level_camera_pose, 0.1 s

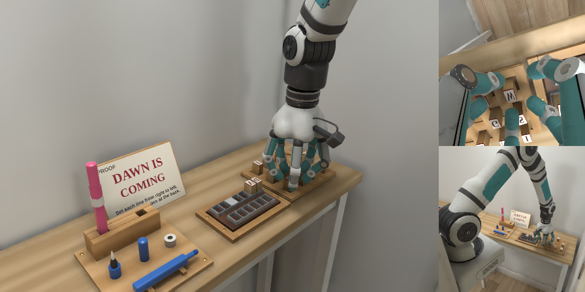R 153 364 601, 0 100 0, -87 0 48, 37, tips 0 -27 146, 39 -13 147, 15 21 147, -16 21 147, -38 -12 147. Base. Camera 420, 0 45 89, 100 -1 0
R538591400500600500413500548037t500500500i500500500m500500500r500500500l500500500 B500500500

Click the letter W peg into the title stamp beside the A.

Ri489504500l511503500
